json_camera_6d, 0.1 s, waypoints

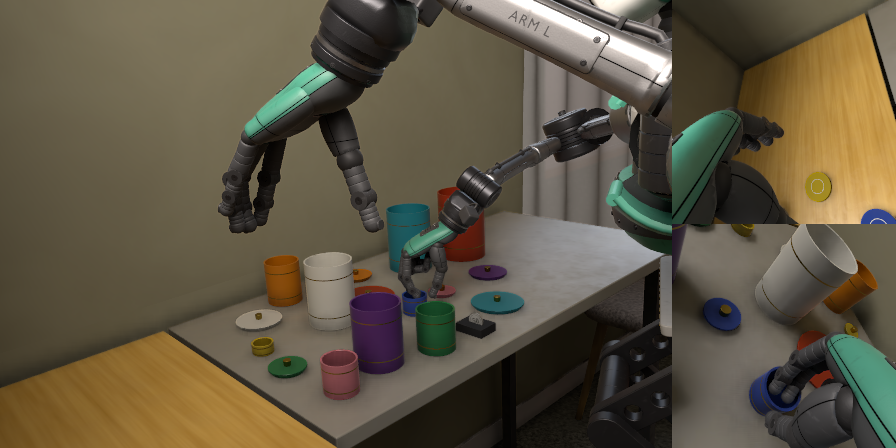R 167 128 1164, 8 96 26, -98 3 21, 14, tips 15 32 124, 24 61 125, 7 61 126, -10 40 65, -22 39 59. L -22 -6 544, 10 96 26, 89 3 -45, 96, tips 15 12 123, 21 -106 124, 4 -106 125, -13 -107 122, -28 -104 102. Base. Camera 477, -8 -96 -26
{"right": {"position": [0.167, 0.128, 1.164], "rotation": [-0.195, 0.268, -0.944, -0.978, 0.025, 0.209], "gripper": 0.014, "thumb": [0.015, 0.032, 0.124], "index": [0.024, 0.061, 0.125], "middle": [0.007, 0.061, 0.126], "ring": [-0.010, 0.040, 0.065], "little": [-0.022, 0.039, 0.059]}, "left": {"position": [-0.022, -0.006, 0.544], "rotation": [0.444, -0.271, 0.854, 0.891, 0.031, -0.453], "gripper": 0.096, "thumb": [0.015, 0.012, 0.123], "index": [0.021, -0.106, 0.124], "middle": [0.004, -0.106, 0.125], "ring": [-0.013, -0.107, 0.122], "little": [-0.028, -0.104, 0.102]}, "base": [0.000, 0.000, 0.000]}

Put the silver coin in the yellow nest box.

{"right": {"position": [0.165, 0.112, 1.161], "rotation": [-0.194, 0.269, -0.943, -0.978, 0.026, 0.209], "gripper": 0.014, "thumb": [0.014, 0.032, 0.124], "index": [0.024, 0.061, 0.125], "middle": [0.007, 0.061, 0.126], "ring": [-0.010, 0.040, 0.065], "little": [-0.021, 0.039, 0.059]}, "left": {"position": [-0.022, -0.007, 0.544], "rotation": [0.450, -0.266, 0.853, 0.889, 0.043, -0.456], "gripper": 0.096, "thumb": [0.015, 0.012, 0.123], "index": [0.021, -0.106, 0.124], "middle": [0.004, -0.106, 0.125], "ring": [-0.013, -0.107, 0.122], "little": [-0.028, -0.104, 0.102]}, "base": [0.000, 0.000, 0.000]}
